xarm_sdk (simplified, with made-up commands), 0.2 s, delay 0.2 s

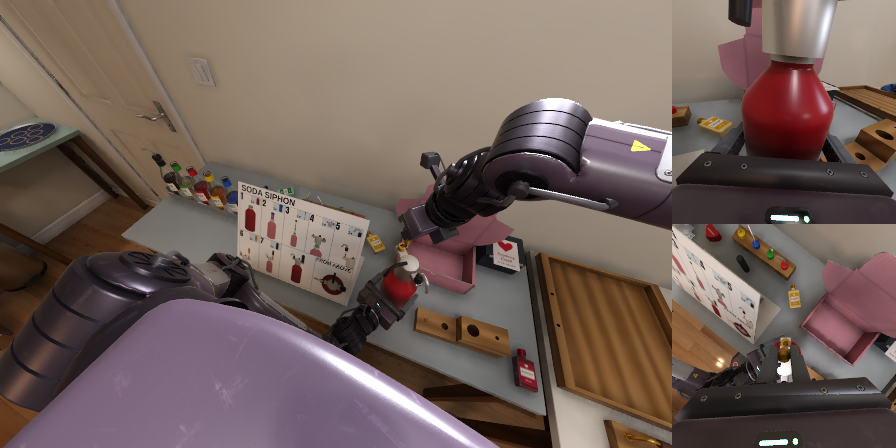R 450 36 329, 21 26 -94, 77 -63 0, 16. L 435 9 107, 94 -30 -17, -30 -95 0, 93. Base. Camera 121 37 726, 53 31 -79, 49 -87 0
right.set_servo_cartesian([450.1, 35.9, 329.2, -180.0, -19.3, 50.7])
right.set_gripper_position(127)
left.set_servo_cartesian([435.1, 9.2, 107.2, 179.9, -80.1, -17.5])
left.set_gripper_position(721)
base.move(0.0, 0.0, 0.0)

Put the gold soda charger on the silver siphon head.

right.set_servo_cartesian([457.0, 44.0, 322.5, -179.9, -19.2, 55.0])
right.set_gripper_position(74)
left.set_servo_cartesian([435.0, 9.6, 107.7, 179.5, -80.2, -17.1])
left.set_gripper_position(644)
base.move(0.0, 0.1, 0.0)
